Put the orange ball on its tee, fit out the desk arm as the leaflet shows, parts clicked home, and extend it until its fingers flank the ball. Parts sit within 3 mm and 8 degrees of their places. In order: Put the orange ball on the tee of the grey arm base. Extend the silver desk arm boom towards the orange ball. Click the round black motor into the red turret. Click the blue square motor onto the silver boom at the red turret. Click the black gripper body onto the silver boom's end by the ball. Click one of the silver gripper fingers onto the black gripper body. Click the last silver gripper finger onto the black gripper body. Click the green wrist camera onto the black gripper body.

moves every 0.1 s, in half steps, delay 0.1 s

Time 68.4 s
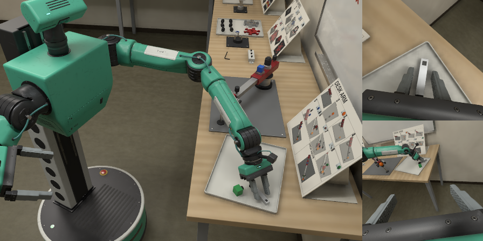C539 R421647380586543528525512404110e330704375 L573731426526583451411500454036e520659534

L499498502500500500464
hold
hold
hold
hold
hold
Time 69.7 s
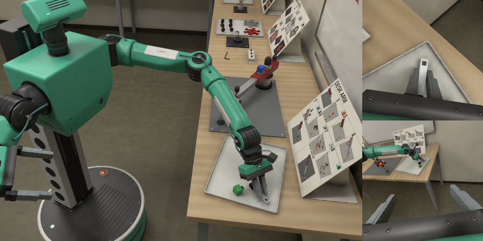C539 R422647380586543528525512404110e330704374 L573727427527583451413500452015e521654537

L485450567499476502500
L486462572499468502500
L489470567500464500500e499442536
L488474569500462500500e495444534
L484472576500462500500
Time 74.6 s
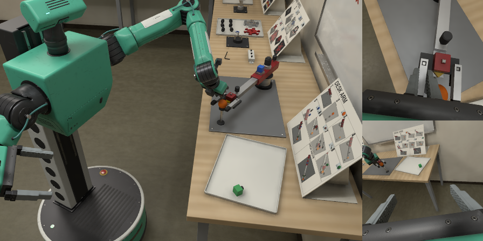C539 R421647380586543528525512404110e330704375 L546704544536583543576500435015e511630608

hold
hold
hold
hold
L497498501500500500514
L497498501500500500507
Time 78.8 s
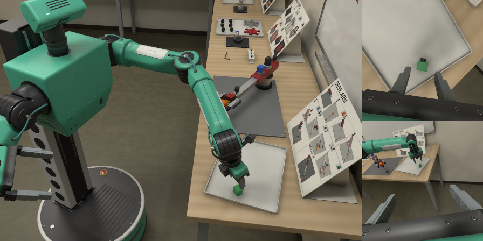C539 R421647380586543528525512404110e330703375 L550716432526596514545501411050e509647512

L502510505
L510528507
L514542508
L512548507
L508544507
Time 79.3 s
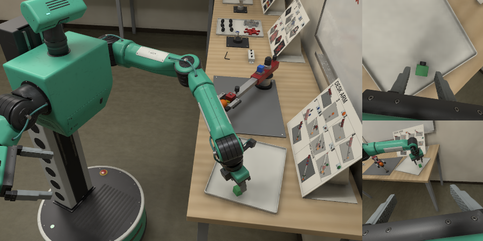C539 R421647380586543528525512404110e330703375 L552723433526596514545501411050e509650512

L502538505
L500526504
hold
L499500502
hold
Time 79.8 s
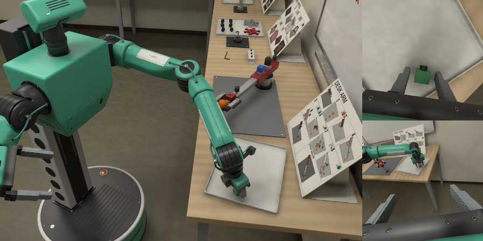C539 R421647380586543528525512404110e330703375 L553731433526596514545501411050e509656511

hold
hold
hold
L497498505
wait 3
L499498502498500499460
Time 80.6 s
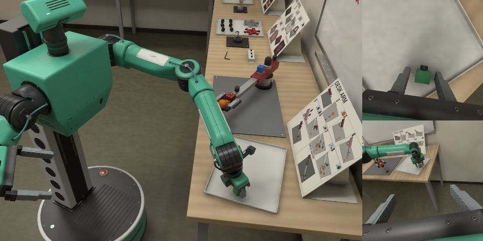C539 R421647380586543528525512404110e330703375 L553731433526596514545501411050e509655512

L499498502498500499460
L500496504500500500460
L498498504500500500472
hold
hold
hold
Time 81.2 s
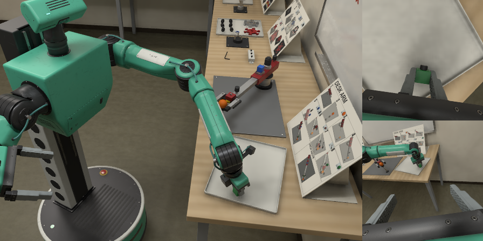C539 R421647380586543528525512404110e330703375 L553731433526596513545500411027e509655512

hold
L500472504500506500500
L501448512500510500500
L501440537500518500500
L502450560501526503500e534452573
L504464556501532503500
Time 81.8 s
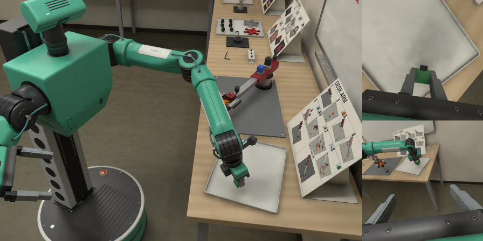C539 R421647380586543528525512404110e330703375 L553721438528595510535500406027e513649518

L501478544502536501500
L501484537500536500500
L502482538500536500500
L501482544502536501500
L501482548501536503500
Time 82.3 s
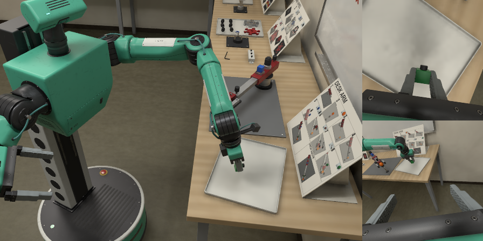C539 R421647380586543528525512404110e330704375 L554715449530595501501500400027e519641537

L503482549499536502500
L501482553500536500500
L500482555500536500500
L503480558502536501500
L503480558501536503500
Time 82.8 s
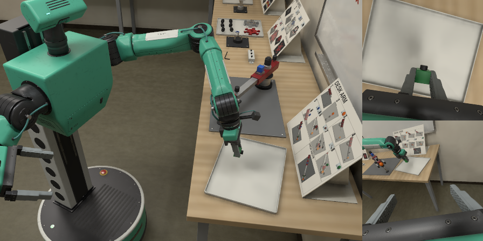C539 R421647380586543528525512404110e330704375 L555710463528595490467500406027e523638556

L501482557499536502500
L500482559500536500500
L502480560500536500500e493496567
L502480560500536500500e491496568
L500480559501534503500
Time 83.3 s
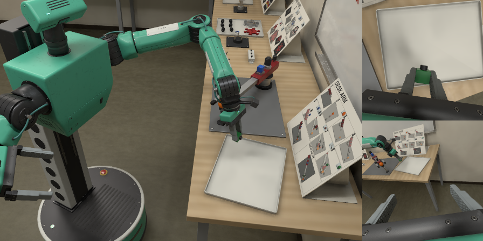C539 R421647380586543528525512404110e330704375 L556705479523595481437500423027e522637577

L500480559501534503500
L500482559500536500500
L500482559500536500500
L500480559500536500500
L500480559500536500500
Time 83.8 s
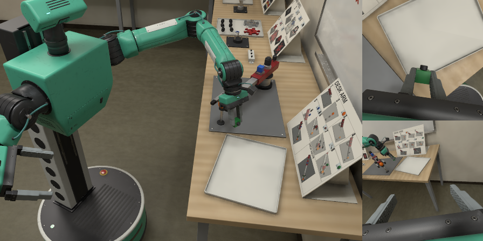C539 R421647380586543528525512404110e330704375 L556700495516596475414500448027e519639595

L500480559500536500500
L500480559501536503500
L499480561501536503500
L499480561500538500500
L499480561500538500500e480502537
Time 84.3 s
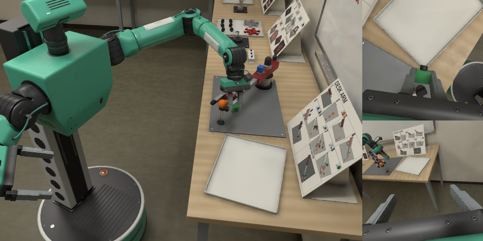C539 R421647380586543528525512404110e330704375 L557695511506596471402500481027e514641609

L500482559500536500500
L499482556500536500500
L498484554500536500500
L499488549500536500500
L499490547502536501500
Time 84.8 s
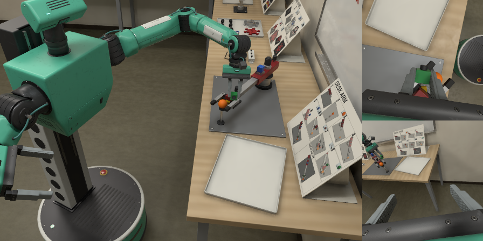C539 R421647380586543528525512404110e330704374 L557690526496595470401501516027e508643619

L499492545502536501500
L497494539500536500500
L498498538500536500500
L499508545500536500500
L500516550500534500500e491502513
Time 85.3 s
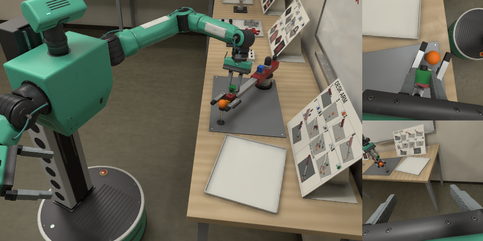C539 R421647380586543528525512404110e330704374 L557690538486596474413500549027e506645623

L498522538500528500500
L498522517500520500500
L499516506502512501500
hold
hold
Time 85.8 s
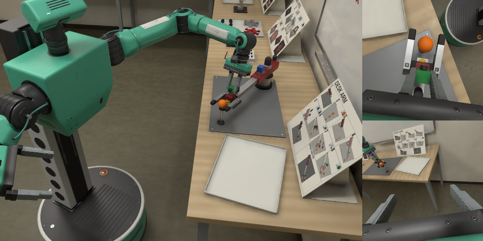C539 R422647380586544528525512404110e330704375 L557695544480595478424500565027e505646625

L497498501
hold
hold
L498498499
L499498497
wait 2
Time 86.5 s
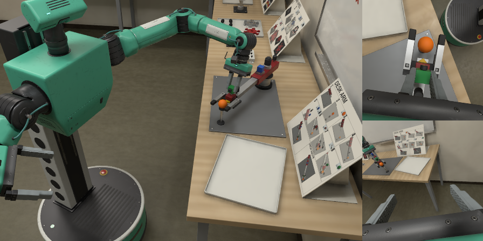C539 R421647381586544528525512404110e330704375 L557695544480596478424500565027e505646624

hold
L495502502498498499500
L493506501500496500500
L495512502
L497518501
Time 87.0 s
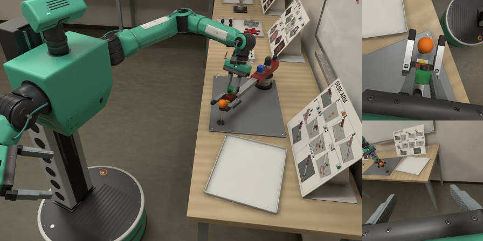C539 R421646381586543528525512404110e330704375 L557696544481596477423500564027e505647625

L500520500
L500516500
L499514502
L499514502501500498500
hold
hold
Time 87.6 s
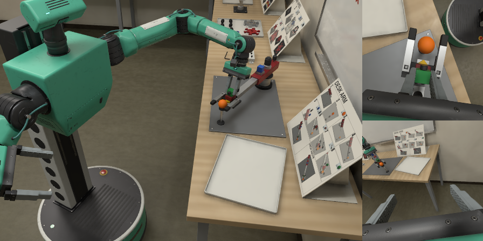C539 R421647380586543528525512404110e330704375 L557698544481595477423500564027e505648625

hold
L500512500
L500506500
L499498502
L499496502
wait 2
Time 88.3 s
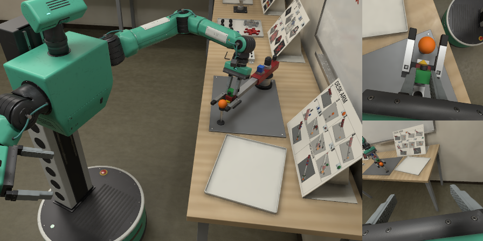C539 R422647380586544528525512404110e330704374 L557698544481595477423500563027e505648625

hold
L499496502501500498517
hold
hold
hold
L497500501
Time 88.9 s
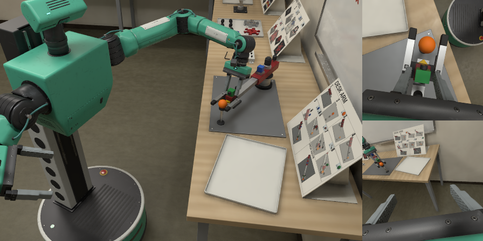C539 R421646381586543528525512404110e330704374 L557698544482596477423500563044e505648625

hold
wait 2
L499470502500500500540
L497440501499498502540
L492424498493488505540
L486422497487476507540
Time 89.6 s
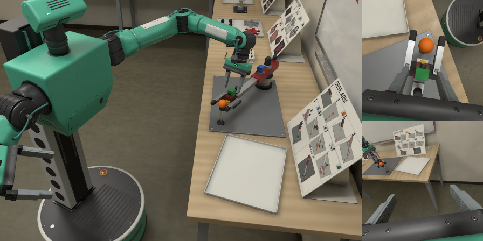C539 R422647381586544528525512404110e330704375 L557692544481595477422500563067e505646625

L475426500486472509525
L464434503485470510500e475494530
L453440502482470508500e465498540
L442448503482470508500
L434452505483470507500
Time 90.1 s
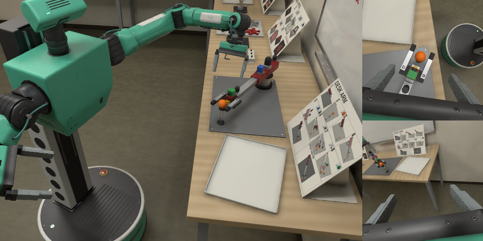C539 R422646380586543528525512404110e330704375 L550673544482590460409500541110e498644633

L433456507483472507500
L443464505484478505500
L457474504489484503500
L476486503495490502500
hold
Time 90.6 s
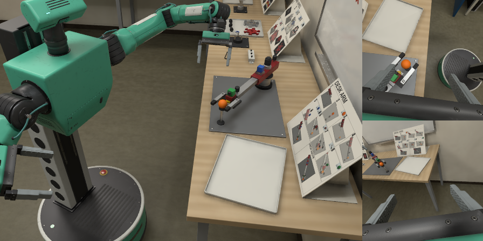C539 R421646381586543528525512404110e330703375 L533662545490582444401500517110e485649645

hold
hold
hold
hold
hold
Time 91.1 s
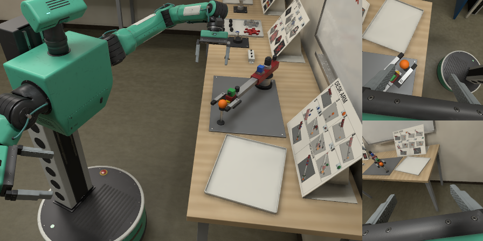C539 R421646381586544528525512404110e330704375 L533662545491582443401500516110e485649645

hold
hold
hold
hold
hold
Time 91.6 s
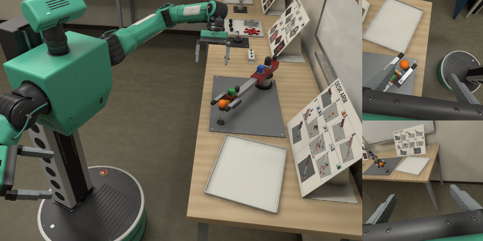C539 R421647381586544528525512404110e330704375 L533662545491582443401500516110e485649645

done
